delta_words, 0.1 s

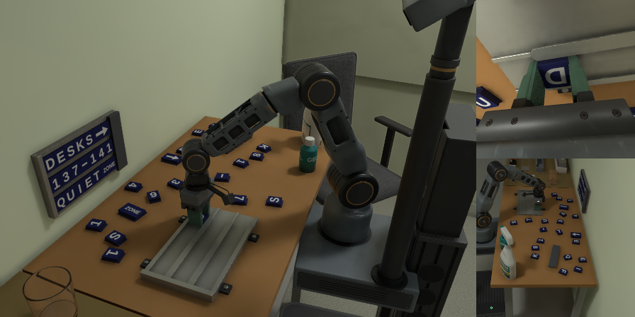R -108 667 859, 0 100 -1, -38 -1 -93, 33. Base. Camera 690, 0 49 87, 100 0 0

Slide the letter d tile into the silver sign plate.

R left 3 down 1 near 9 tipaway 0 open 15 B500500500
